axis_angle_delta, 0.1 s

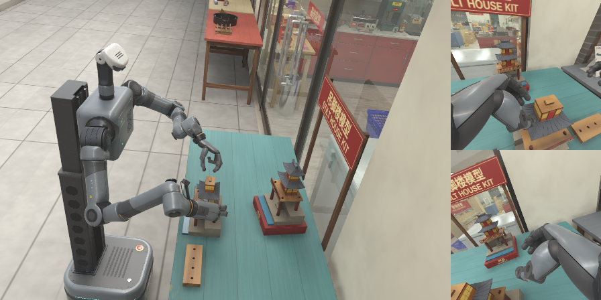R 576 -334 280, 24 78 -58, 96 -29 1, 39, tips 16 19 124, 26 74 124, 6 74 125, -13 40 67. L 528 -72 268, 3 -62 -79, -100 -4 0, 32, tips 17 -23 124, 26 -71 125, 6 -71 125, -13 -40 67. Base. Camera 561 -1429 1273, 2 84 -55, 99 5 11

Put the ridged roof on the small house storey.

right position: 0.0 0.0 0.0; gripper: 3.9; thumb: 0.0 0.0 0.0; index: 0.0 0.0 0.0; middle: 0.0 0.0 0.0; ring: 0.0 0.0 0.0
left position: -0.6 3.6 -3.1; rotation: 1.00 0.05 -0.05 9.2; gripper: 2.9; thumb: 0.0 0.1 0.0; index: 0.0 0.4 0.0; middle: 0.0 0.2 0.0; ring: 0.0 0.0 -0.1
base: 0.0 0.0 0.0
